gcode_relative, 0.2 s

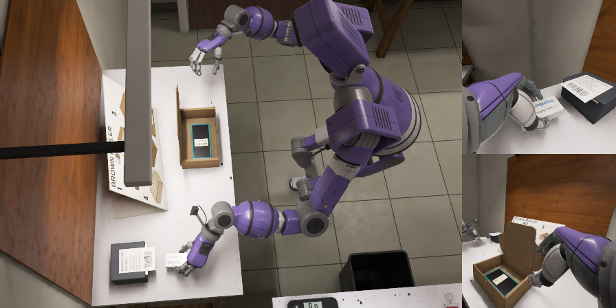R 519 -167 198, 20 62 -76, 85 28 45, 51, tips 15 14 124, 21 80 125, 4 79 125, -12 80 122. L 645 465 55, 57 -1 -82, -19 -98 -12, 41, tips 15 -18 124, 23 -75 126, 6 -73 125, -10 -43 56. Base. Camera 555 836 1614, -6 -43 -90, -100 8 3

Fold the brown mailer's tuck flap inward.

T1 G91 G1 X23.9 Y13.4 Z15.6 A0.4 B-2.7 C6.8 S50.8
T1 M100 (middle) 0.0 1.0 -0.5
T1 M100 (ring) 0.0 1.2 0.0
T2 G91 G1 X-21.6 Y-36.7 Z5.5 A0.3 B-0.2 C-8.0 S25.9
